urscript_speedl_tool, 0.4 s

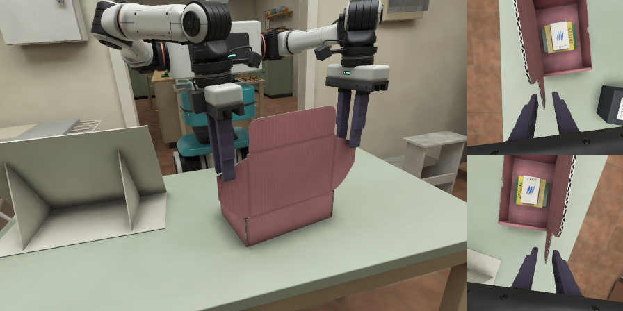R -33 226 486, 3 100 2, 40 0 -92, 30. L 251 226 611, -3 100 -1, -40 0 92, 30. Base. Camera 1230, -3 38 93, 100 7 0

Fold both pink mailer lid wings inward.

speedl(in_tool([-0.001, 0.001, 0.017, 0.01, 0.00, 0.00]), a=5) # right
rq_move(255) # right
speedl(in_tool([0.000, -0.001, 0.017, 0.00, 0.00, 0.00]), a=5) # left
rq_move(249) # left
set_base([0.000, 0.000, 0.000])
